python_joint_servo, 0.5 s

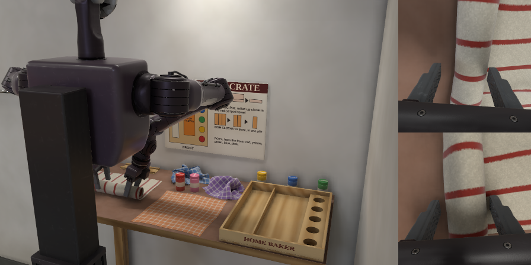R joints 83 9 -119 97 -41 -9 84, 365 95 32, 0 34 -94, 100 0 0, 63. L joints 85 59 -119 125 -57 -30 58, 355 221 51, 17 0 -98, 98 -1 17, 60. Torso joints 830. Base. Camera -828 -661 672, 89 35 -28, 37 -93 0
right.servo_j([1.455, 0.154, -2.068, 1.699, -0.719, -0.155, 1.468])
right.gripper.move(0.063)
left.servo_j([1.487, 1.035, -2.084, 2.183, -1.001, -0.515, 1.018])
left.gripper.move(0.060)
torso.move(0.830)
base.move(0.000, 0.000, 0.000)

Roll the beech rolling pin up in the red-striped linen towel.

right.servo_j([1.455, 0.154, -2.068, 1.698, -0.719, -0.154, 1.468])
left.servo_j([1.322, 1.199, -2.199, 2.293, -0.408, -0.929, 0.545])
